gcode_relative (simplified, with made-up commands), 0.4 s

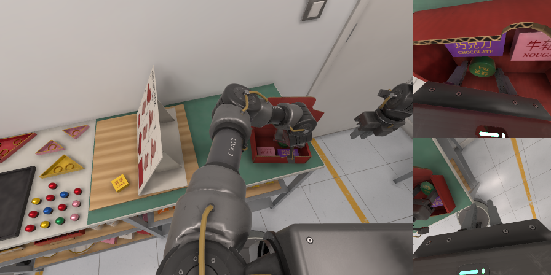R 489 -278 160, 11 0 -99, -2 -100 0, 24. L 556 -71 21, 42 -16 -89, 35 94 0, 62. Base. Camera 101 247 766, 54 3 -84, 0 -100 -3

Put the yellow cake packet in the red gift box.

T2 G91 G1 X-2.8 Y0.8 Z31.3
